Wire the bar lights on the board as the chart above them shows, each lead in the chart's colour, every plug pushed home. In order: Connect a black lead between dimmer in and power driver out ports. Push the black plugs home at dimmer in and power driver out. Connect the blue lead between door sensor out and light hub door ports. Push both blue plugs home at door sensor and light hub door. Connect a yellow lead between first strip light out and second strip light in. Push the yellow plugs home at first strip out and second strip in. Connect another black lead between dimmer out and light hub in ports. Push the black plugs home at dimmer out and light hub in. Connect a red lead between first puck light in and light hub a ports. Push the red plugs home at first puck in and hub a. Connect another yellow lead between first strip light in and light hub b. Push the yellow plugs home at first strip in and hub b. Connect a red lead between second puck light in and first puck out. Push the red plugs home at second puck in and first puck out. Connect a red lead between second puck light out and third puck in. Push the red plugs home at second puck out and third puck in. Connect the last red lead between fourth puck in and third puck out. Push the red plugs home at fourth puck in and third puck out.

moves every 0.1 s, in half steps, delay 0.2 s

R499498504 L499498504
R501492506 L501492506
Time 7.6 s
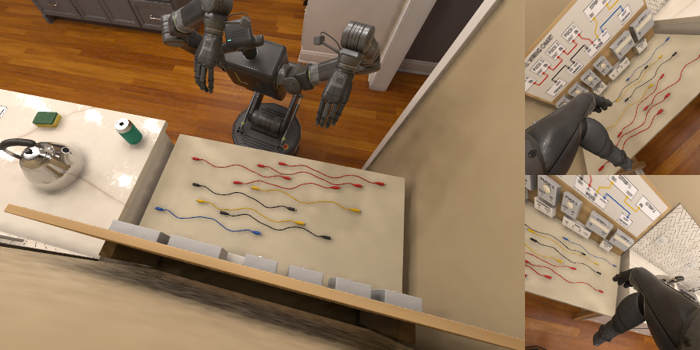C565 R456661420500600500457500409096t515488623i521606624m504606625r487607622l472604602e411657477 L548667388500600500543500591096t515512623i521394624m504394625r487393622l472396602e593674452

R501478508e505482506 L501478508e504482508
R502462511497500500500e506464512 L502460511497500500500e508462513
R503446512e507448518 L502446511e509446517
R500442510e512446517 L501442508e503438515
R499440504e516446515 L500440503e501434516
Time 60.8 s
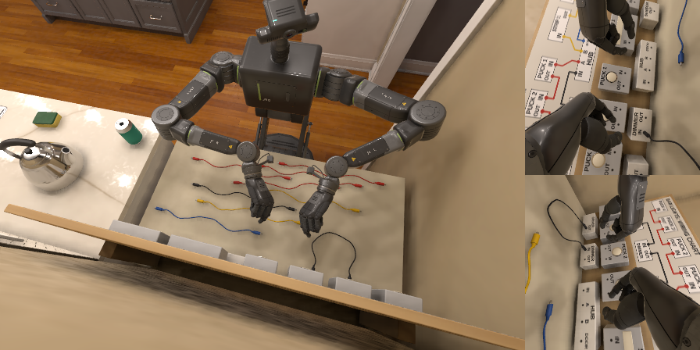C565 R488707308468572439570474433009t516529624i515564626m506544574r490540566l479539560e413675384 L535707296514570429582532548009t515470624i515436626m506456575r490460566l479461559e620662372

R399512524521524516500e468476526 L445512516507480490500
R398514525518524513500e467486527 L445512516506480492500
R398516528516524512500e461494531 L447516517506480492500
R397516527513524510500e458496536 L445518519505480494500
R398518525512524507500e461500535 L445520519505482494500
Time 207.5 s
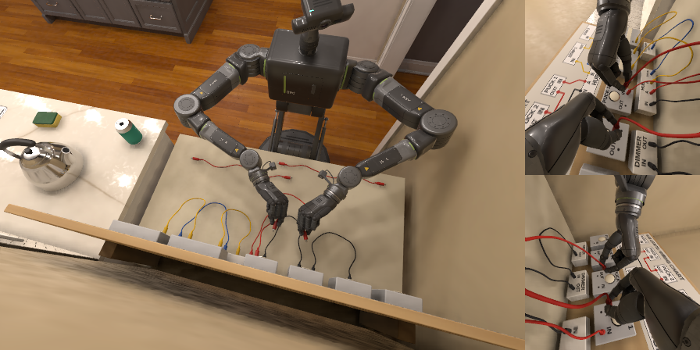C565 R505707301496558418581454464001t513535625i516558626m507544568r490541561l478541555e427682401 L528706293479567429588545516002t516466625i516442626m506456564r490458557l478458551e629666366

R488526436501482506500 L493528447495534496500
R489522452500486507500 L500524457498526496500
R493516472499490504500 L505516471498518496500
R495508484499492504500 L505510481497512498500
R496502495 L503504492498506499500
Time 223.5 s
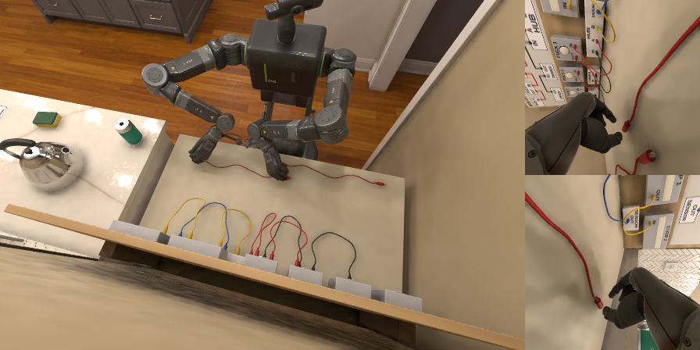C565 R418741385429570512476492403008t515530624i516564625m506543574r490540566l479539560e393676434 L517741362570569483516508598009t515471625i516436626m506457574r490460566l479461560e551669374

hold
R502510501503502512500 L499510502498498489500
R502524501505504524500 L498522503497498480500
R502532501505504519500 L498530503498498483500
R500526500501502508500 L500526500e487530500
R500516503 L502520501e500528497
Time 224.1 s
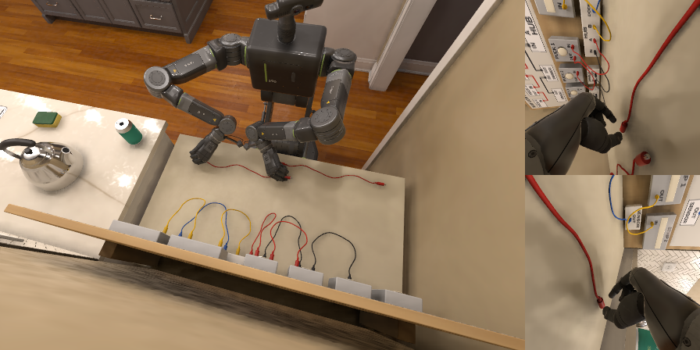C565 R418743385424564514476492403008t515530624i516564625m506543574r490540566l479539560e396678430 L517743362575564483516508598009t515471625i516436626m506457574r490460566l479461560e548671374

R503510502 L503510502500500500500e505522496
L503506502
Rt503498501 Lt504501500
Rt504498501i499500500 Li499501499
Rt504501501i500498500 Lt504498500i500505499
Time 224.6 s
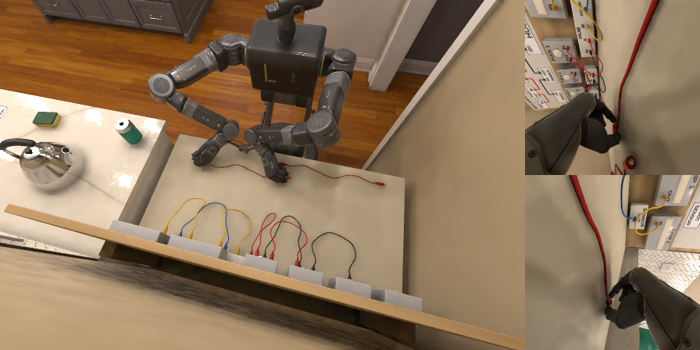C565 R418747385422561515475492404007t512531624i516564625m506543574r490540566l479539560e398681427 L516747362577561483516508598008t512469624i515435626m506457574r490460566l479461560e546677374

Rt503504501i500496501 Lt503496501i500506500
Ri501496500
Rt504506500i501494500 Lt503495500i501506500
Rt503507499i501492499 Lt503493499i501508499
R500500503t503507499 L504500501502502501500t503493500i501509499
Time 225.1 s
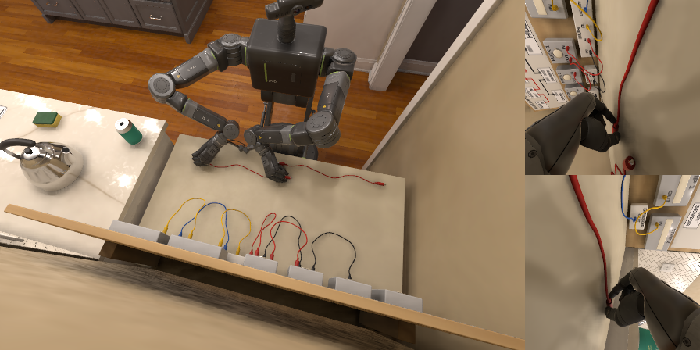C565 R418747385422561515475492404005t511532625i515562626m506543574r490540566l479539560e398681427 L516747362577561483516508598006t512468625i515438626m506457574r490460566l479461560e546677374

R502494504501498498500t503501500 L504494501502504501500i502510499
R503484502501496498500t503505498i501491497m500500499r500501499l500500499 L504484501499506502500t503497499i502508498r500500499e498474503
R507470500498494499500m500500497r500501498l500500498 L503472500495508504500t502496498i501508497m500500498r500500497l500500498e495452506
R512452497497492498500t501506498i501494498r500500497l501500497 L501454496494512505500i500506497m500500497e502444507
R519442495497490498500m500500497r500500497e497464508 L497442488492516507500i500503498m500500497r500500497l500500497e519444505
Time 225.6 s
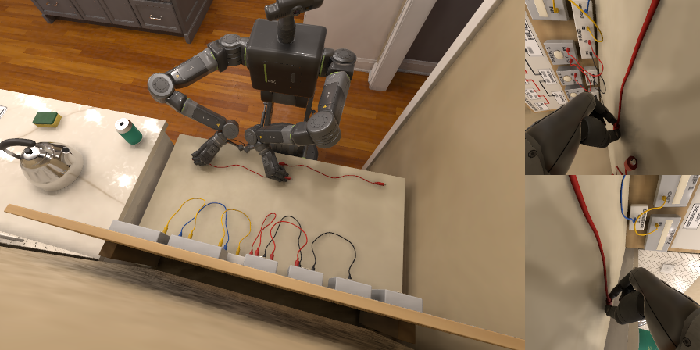C565 R418746385422561514476492403001t514534625i516558626m506543574r490540565l479539559e397680428 L516746362577562481518508598001t514466626i516442627m506457574r490460566l479461560e546675374

R528428486497486498500e501454506 L495428471491522508500i500502498m500500497r500500498e535438504
R539418479497482498500m500500497r500501498l500501498 L491418456489528512500e544434506
R544416476497480498500 L488418446487530510500t501492498i501503498m500499498r500499498l500499498
R543420473497480498500 L486420442486532512500e559450505
R538428476497480498500 L488428446486532512500
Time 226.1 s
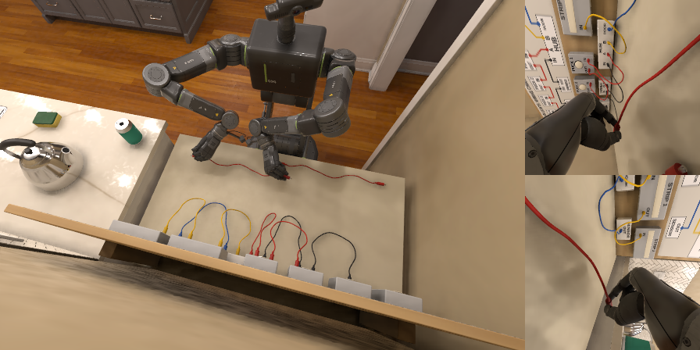C565 R423731382422563504486490401001t514534624i516558626m506543570r490541562l479539556e397671430 L515732356568564465533517593002t514467625i516444626m506457570r490460562l478461556e552659376

R530434480497482498500 L492434454486530512500
R521448489496484499500 L497450470487526510500
R511462496496488499500t499506499 L501464486490520507500
R506480499498492499500 L502480497495512504500
R502490501
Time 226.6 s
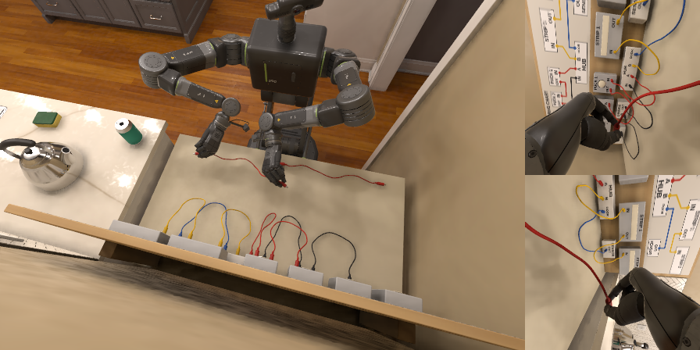C565 R432714375424564490502487401001t514534624i516558626m506543568r490541561l479540555e397662432 L511714342550564442553531579002t514467625i516443626m506456569r490459560l478460555e566649377

hold
L502498501499500502500
hold
hold
hold
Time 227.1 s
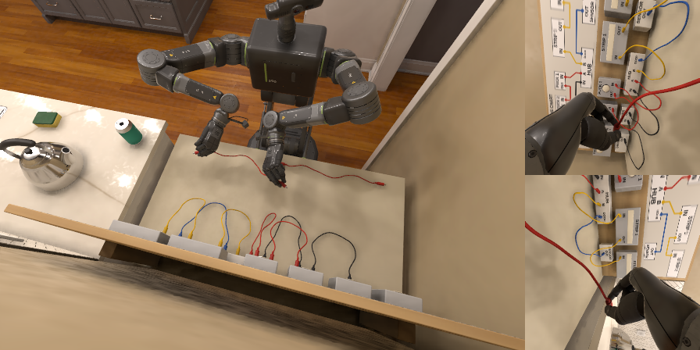C565 R432712375425565487506487401001t512534625i516558626m506543568r490541561l479540555e396661434 L511712341545564438557534575002t514467625i516443626m506456569r490459560l478460555e569647378

hold
hold
R502500501
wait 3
B504501500
B515504500
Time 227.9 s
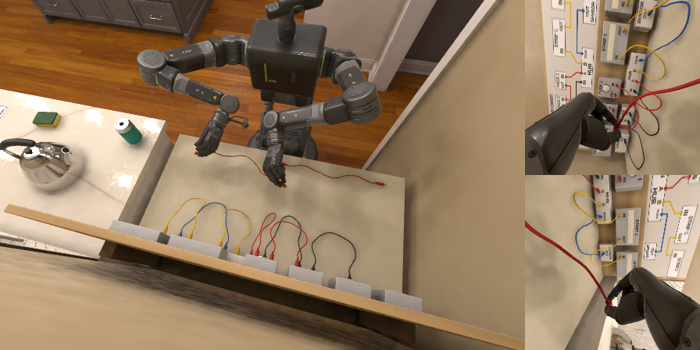C565 R432712375425565487506486401001t512534625i516558626m506543568r490541561l479540555e396661434 L511712342545564437556534575002t514467625i516443626m506456569r490459560l478460555e569647378

B529509500
B541512500
B545513499
Rt502507498i501495499 B543512499
B533510500
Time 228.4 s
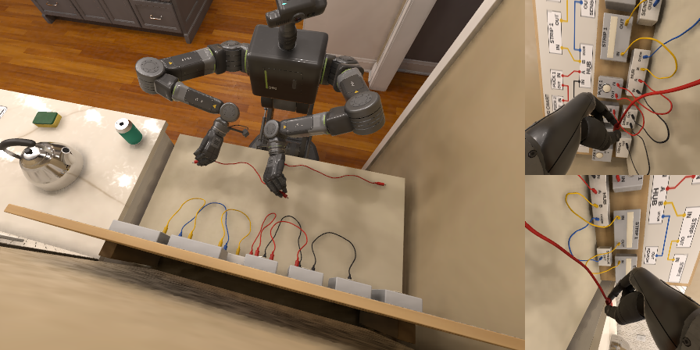C565 R433712362425565487506486401001t512534625i516558626m506543568r490541561l479540555e397661423 L512712328545563437556534575002t514467625i516443626m506456569r490459560l478460555e570647366

B519506500
hold
L500492513
hold
hold
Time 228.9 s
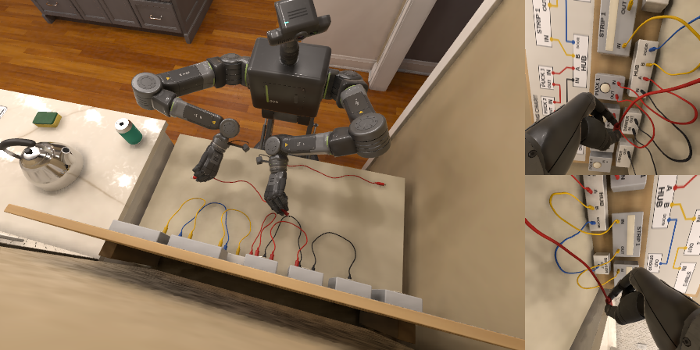C565 R433712349425565487505486401001t513535625i516559626m506543568r490541561l479540555e398661408 L512712316545564437556534575002t514467625i516443626m506456569r490459560l478460555e570647351

hold
hold
R503496502
hold
hold
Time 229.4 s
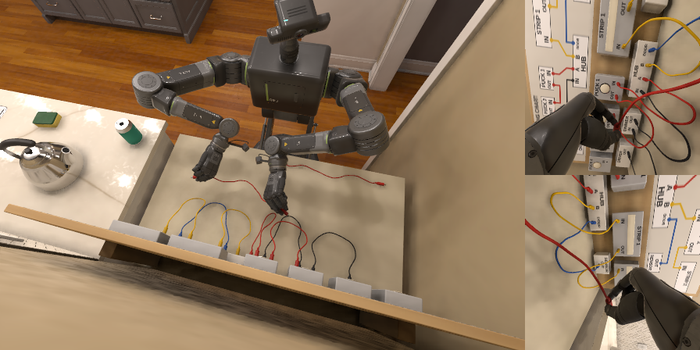C565 R433713349425565487505487401001t513535625i516559626m506543568r490541561l479540555e398661408 L512712315545564437557534575002t514467625i516443626m506456569r490459560l478460555e570647352

hold
R506496499 L503498500
R522490494498492499500 L503490492500506500500
R545482487497484498500 L508482483500514500500
R572474475495478496500 L515474474500520500500
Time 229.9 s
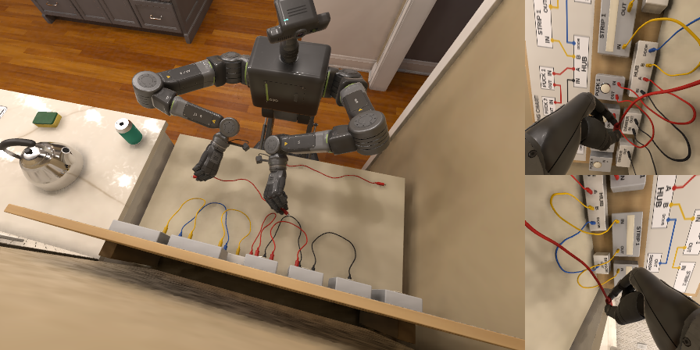C565 R434712349425565487506486401001t513535625i516559626m506543568r490541561l479540555e398661408 L512712316545564437557534575002t514467625i516443626m506456569r490459560l478460555e570647352

R591472463495474496500e537482458 L524474468500524500500
R598474457494472495500e541482456 L532476464502526501500
R600478455494470495500e546484457 L534478465502526501500
R597482455494472495500e546492457 L536482469500524500500e591512516
R595484454494474495500e548496456 L539482472500524500500e592528517
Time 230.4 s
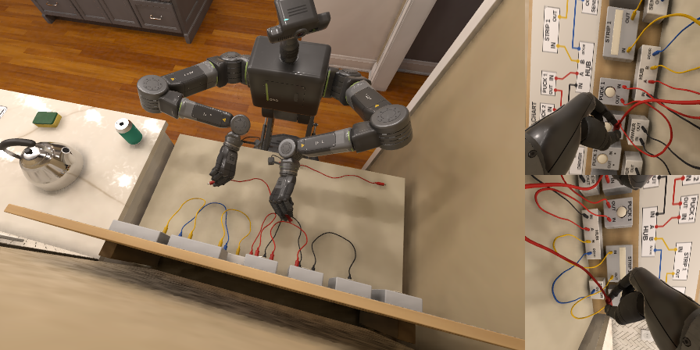C565 R453707340432566469526482405001t513535625i516559626m506543568r490541561l479540555e405658400 L516707308533564430570533563002t514467625i516443626m506456569r490459560l478460555e585644354

R595488451496474495500e549500459 L543488470500524500500e594532521
R594490449496474495500e550502460 L546488470500524500500e592532527
R593492447494474495500e549506462 L547490471500522500500e588538529
R593494447494474495500e551512463 L548492474500522500500
R591496446494474495500e551512466 L548496474500522500500
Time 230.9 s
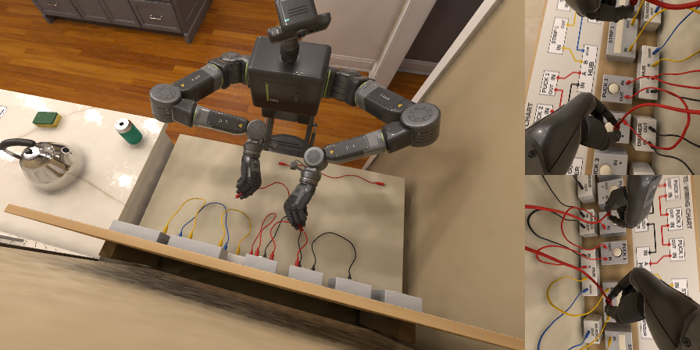C565 R478704327443567453545477414001t513535625i516559626m506543568r490541561l479540555e418656389 L526704299518564425582533548002t514467625i516443626m506456569r490459560l478460555e607650359

R588498444494474495500e549514469 L548498474500522500500e563532536
R586500443494474495500e547516471 L549498472500522500500e557536534
R585502441495474494500e546522472 L550502470500522500500
R583502440495474494500e548526474 L551502469499524502500
R583508437494472495500e549528475 L551506469499524502500
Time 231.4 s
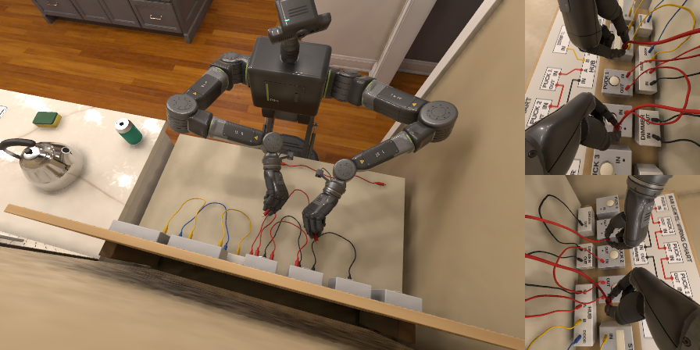C565 R502704312458567439562472427001t513535625i516559626m506543568r490541561l479540555e431659381 L538704292504564424589532532002t514467625i516443626m506456569r490459560l478460555e625658368

R580510435494470495500e547528478 L551508469498526503500
R576512433492468494500e546534480 L548510466498526503500
R572516429493468492500e545540481 L547514461498528506500
R567520428493466492500e549542482 L544518458498530506500
R557524425492464494500 L540524455498534506500e490532477
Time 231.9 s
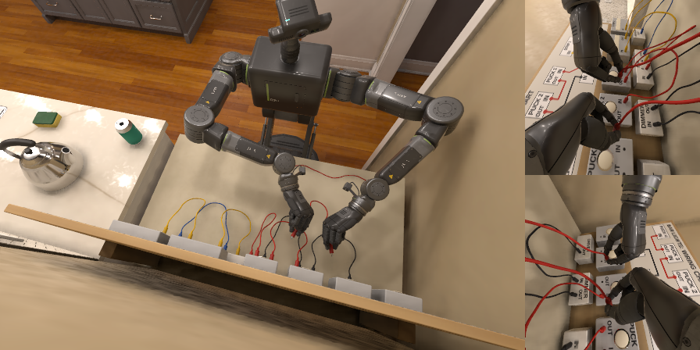C565 R524706295477565428577466445001t513535625i516559626m506543568r490541561l479540555e443665375 L550706283486563424593534511002t514466625i516443626m506456569r490459560l478460555e632661374

R542526431490462493500e536556489 L531524456498534509500e481548465
R524526445492466494500e526558492 L521526463500528507500e476550462
R507524458495472494500e519550495 L510522470500522507500
R498514473495482496500 L501512478499516504500
R494508485495488496500 L498508486499510504500
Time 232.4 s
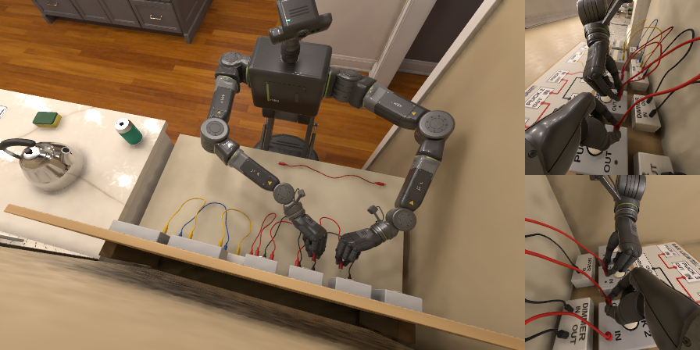C565 R537713277502562421587460471001t513535625i516559626m506543568r490541561l479540555e454677371 L558713272462561430591540486002t514466625i516443626m506456569r490459560l478460555e629669369

R496502495 L496502495499506502500
hold
hold
hold
hold
hold
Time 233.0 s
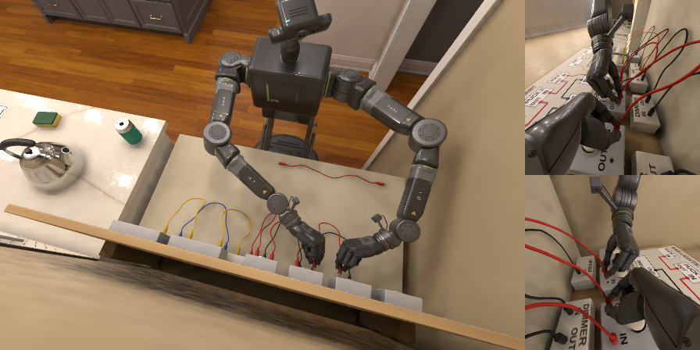C565 R537715274509560420588458479001t513535625i516559626m506543568r490541561l479540555e455681371 L558715269456559432588542480002t514466625i516443626m506456569r490459560l478460555e625672364

L495496504
R495496504
hold
L498496503
L498496503
R499498504
Rt500507498i501493498 Lt500492497
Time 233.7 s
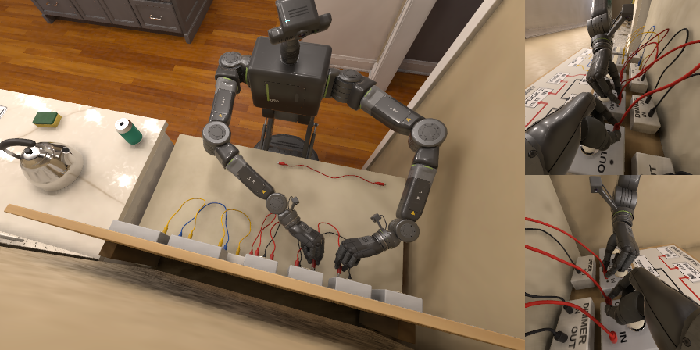C565 R536715274509560420588458479001t513535625i516559626m506543568r490541561l479540555e455681371 L557715269456559432588542480002t514466625i516443626m506456569r490459560l478460555e625672364

R498498503t500511496i501489496m500501498r500501498l500500499 L497496500502498501500t500487496i501509497m500500498r500499499l501500499
R494496501501504498500t501512496i502488496m500500497l500501498 L496496499503494500500t500487496i501510497m500500497r500499498l500499498
R496496499m500500497r500501497e506508499 L494496498506492499500r500499497
R496496499501506498500m500500497l500501498e504510501 L495496496506492499500i502511496m500500497l500499498
R495498496r499501498l500501498e511506498 L496496495m500500497r499499498l500499498
R496496495m500501498r499501498e511502498 L495496494r499499498
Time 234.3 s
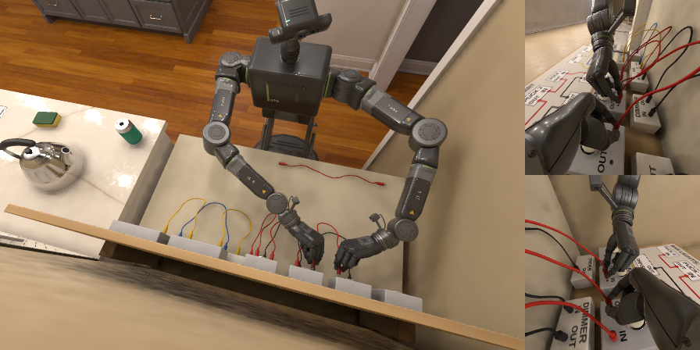C565 R536715274508560421588458477000t512536624i516558626m506544566r490542559l478541553e455682371 L557715269458561432589543484001t513464624i516442626m506456566r490458559l478459553e625671364

R495496494e511500498 L496496492
R493498492e511500498 L499498492
R492496494e511498498 L499496492
R492498494t502513496i501488496e510496500 L499498492t502486496i501513496m500499499
R490500493t502515495i502486495e507494500 L500498490t502484495i502515495
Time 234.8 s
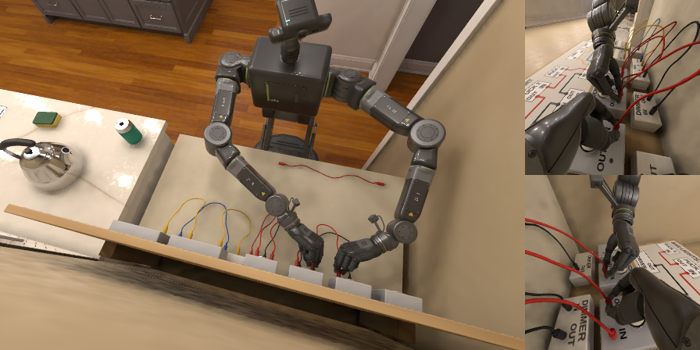C565 R535715272507561421587457475001t513536624i517558626m506545563r490543556l478542551e456683371 L557715266460562433589543486001t513465624i516443626m506456563r490457556l478458551e623671362

R492502491t502518494i502483493e508496499 L500500490t503482493i503518493
R490500493t503520493i503481492e506496499 L500500490498498499500t503480492i504520492
R490498493t503522492i503479491e506496499 Lt503478491i504522490
R494498495t503524490i503478490e504498501 L498498496t503477491i502523490
R497498500t503521492i502481492e503502500 L496498502t502481493i500521491
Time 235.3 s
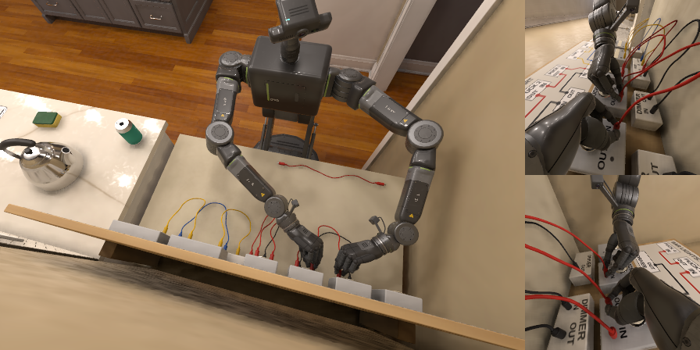C565 R534715271508561421587457476000t513536624i517557626m506545563r490543556l478542551e457682371 L557715265459562433589543486000t514464624i518443626m506455562r490457556l478458551e621672361

R497498500t501509497i501492497e503502500 Lt502492497i503509497
Rt500499500i499500500e503502500 Lt501500500i500499500
Rt500498500i498501500 Lt502502500i496497500
Rt501498500i500502500 Lt502502500i499498500
Rt500498500i500502500 Lt501503500i499498500
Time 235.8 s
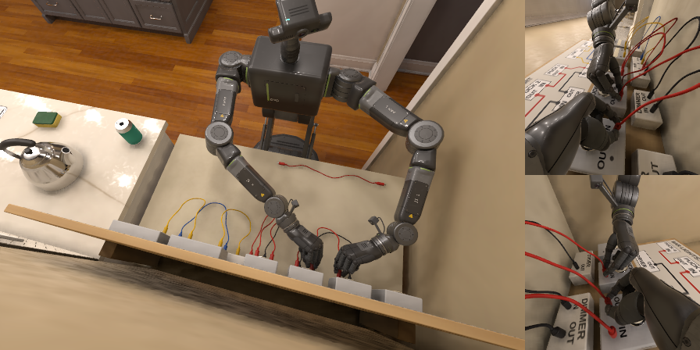C565 R534715271507561421587457475001t513535624i518558626m506545563r490543556l478542551e457682371 L557715265460562432589543486000t512464623i521443626m506455562r490457556l478458551e622671361

Rt501496500i500504499m500500501r500500501 L498496503t501505500i499495500m500500501r500500501
Ri499505499m500499505r500500503l500499501 Lt501506501i497494500m500501505r500500503l500500503
Ri498503499m500500506r500500504l501497503 Lt501503501i497496500m500501506r500502506l501502505
Rt501499500m500500506r500499504l501497504 Li497499499m500500506r500501503l501503506
Ri499500500m500499506l501499505 Lt501499500i498501499m500500506r500502505l501502504
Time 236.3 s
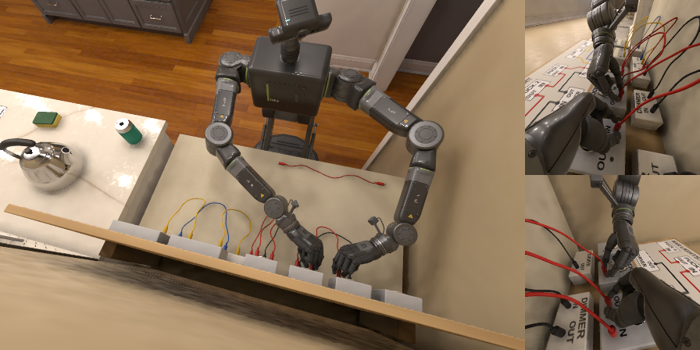C565 R534715270507561421587457475008t513531624i518563625m506544565r490543557l478542552e456682371 L556715265460562432589542486009t514470624i519437626m506455564r490457557l478458552e622671361

Rt501500500i499500500r500497504l500500504 Lm500501505r500502504
Rm500500503r500498504 Li499500500m500501504l500500502
Rl500500502 Lr500500502
Rm500500501r500500502
Rl501500501
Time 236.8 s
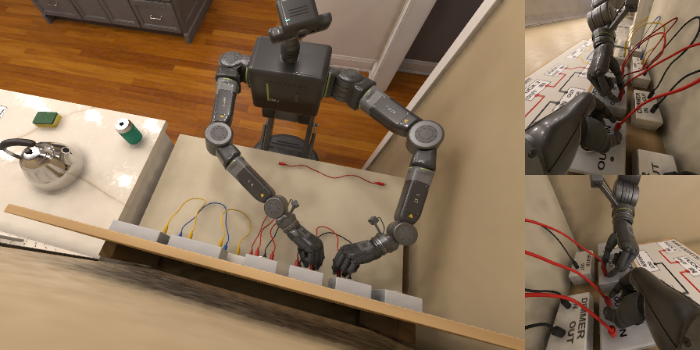C565 R534715270507561421587457475009t515530624i516564625m506543573r490540564l478539558e456682371 L557715265460562432589542486009t515470624i516436625m506457573r490460565l479461558e622671362

hold
R501498506503498500500 L499498504503504500500
R503500510508490499500 L502502507506514499500
R503500510508488499500 L503502510506518499500
R500498507506492499500 L501502508504512498500
hold
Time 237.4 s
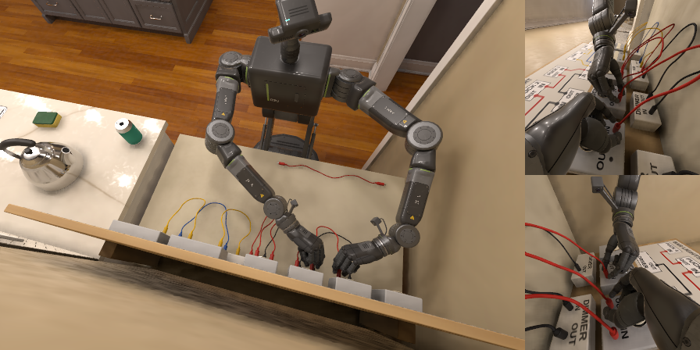C565 R535715271510563423588458477009t515530624i515564625m506543574r490540566l479539559e457679371 L557715266456563436589543482009t515470624i515436625m506457574r490460566l478461559e621671361

hold
Rt500504500i500497500 Lt500496500i500505500
Lt500495500
Rt500504500i500496500 Li500505500
Rt500499500i500496500 Lt500496500i500506500
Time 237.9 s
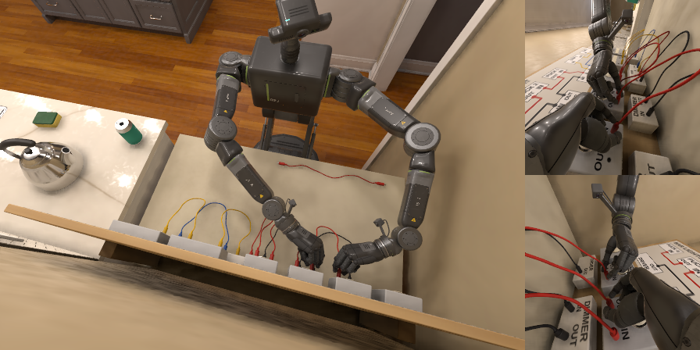C565 R535716272512564425588458479006t515532624i515563625m506543574r490540566l479539559e459674371 L557716266455564438588542480006t515468624i515438626m506457574r490460566l478461559e619671360

Ri500496500 Lt500499500i500501500
Ri500496500 Lt502487495i503514494m500500499r500500499
Ri500496500 Lt504470486i506529485m500500497r500500497l501500498
Rt501504499i501497499 Lt506458475i509540473
Rt502521493i503481492m500500498r500501498l500500499 Lt506460476i508539474m500500497r500500497l501499497
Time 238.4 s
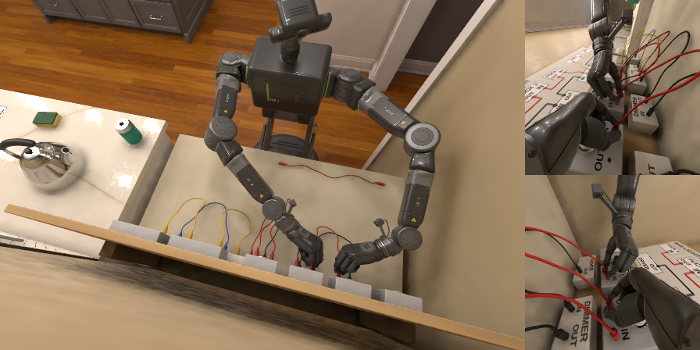C565 R535716272512564425588458479004t515531624i516558626m506543574r490540566l479539559e459674371 L557716266455564438588542480000t515465624i516442625m506456574r490460565l478461559e619671360

Rt504534484i506469482m500500497r500500497l500500497 Lt506460477i509540474m500500497r500500497
R498496503t505537482i508465479m500500497r500500497l501500497 Lm500500497l501499498
Rt505537481i508465478m500500497r500500497 L499494502m500500497r500500497l500500498
R497494500i508464478m500500497r500500497l501501498 L500492497
R494496495t506538480i508464477m500500497l500500498 L500494493t507461477m500500497r500499497l500500498
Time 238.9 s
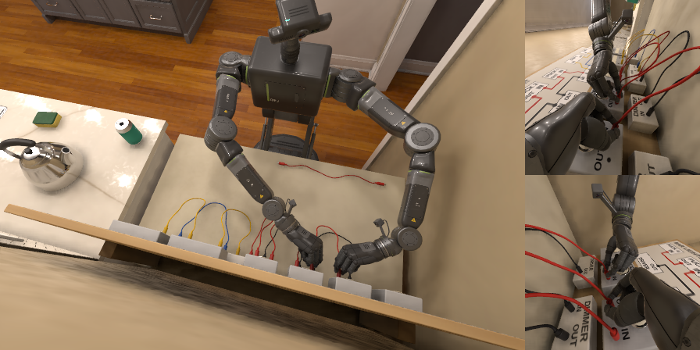C565 R535716271512564425588458479000t515535623i516556625m506543571r490540563l479539557e459674371 L557716266455564438588542479000t514463623i516442625m506456569r490460561l479460555e619671360

R490496490t506539478i509462475m500500497r500500497l500500498 L498496489
R488498486t506540478i509462474m500500497l500500498 L501498483m500500497r500499498l500499498
R486498482t505539478i509461474m500500497r500501497l500501498 L500498480
R485498481m500500497l500501498 L500500477
R483498479 L498500476t505463478m500499498r500499499l500499499
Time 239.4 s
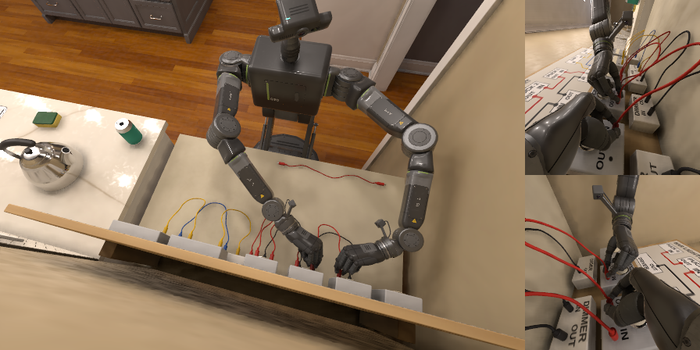C565 R535715271513565425588458479000t516535623i516556625m507544566r490540559l479540553e462673371 L557715265454564439588542479000t516462623i516441625m507456565r490459557l478459552e617672358

hold
R487500485m500501498r500501499l500501499 L502498481
hold
R488500489 L501498486
R494500501t503538479r500502499 L497498500
